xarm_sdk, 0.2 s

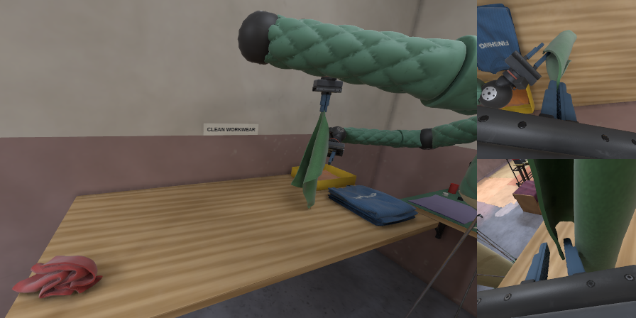R 620 148 268, -47 72 -51, 84 54 0, 24. L 649 190 501, 0 0 -100, 34 94 0, 3. Base. Camera -83 925 531, 87 -40 -28, -40 -91 7
right.set_servo_cartesian([620.0, 147.7, 268.2, -179.6, -59.6, 122.6])
right.set_gripper_position(185)
left.set_servo_cartesian([648.9, 189.8, 501.5, -179.8, 0.1, 160.0])
left.set_gripper_position(20)
base.move(0.0, 0.0, 0.0)

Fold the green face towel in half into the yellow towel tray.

right.set_servo_cartesian([619.9, 147.6, 268.3, -179.6, -59.6, 122.6])
left.set_servo_cartesian([648.9, 189.8, 501.6, -179.8, 0.1, 159.9])
left.set_gripper_position(18)
base.move(0.0, 0.1, 0.0)
